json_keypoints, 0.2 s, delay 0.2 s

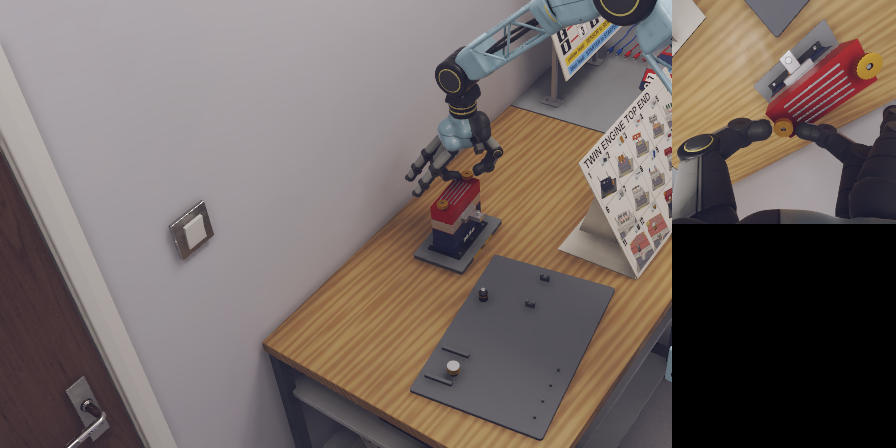R 808 -92 158, 0 0 -100, 59 81 0, 28, tips 0 -27 157, 30 124 157, 0 25 160, -30 124 157. Camera -174 1180 1424, 58 -50 -65, -73 -66 -14
{"arm": {"points": [808.5, -92.0, 278.1, 793.9, -111.7, 158.2, 822.4, -72.6, 158.1], "thumb": [0.0, -27.0, 157.3], "index": [30.3, 124.4, 156.9], "middle": [0.0, 24.7, 159.7], "ring": [-30.3, 124.3, 157.0]}}

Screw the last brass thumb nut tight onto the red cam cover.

{"arm": {"points": [808.7, -92.1, 275.8, 797.0, -107.2, 155.9, 819.5, -77.3, 155.8], "thumb": [0.0, -23.3, 157.4], "index": [30.3, 124.7, 156.7], "middle": [0.0, 17.9, 159.7], "ring": [-30.3, 123.8, 157.4]}}
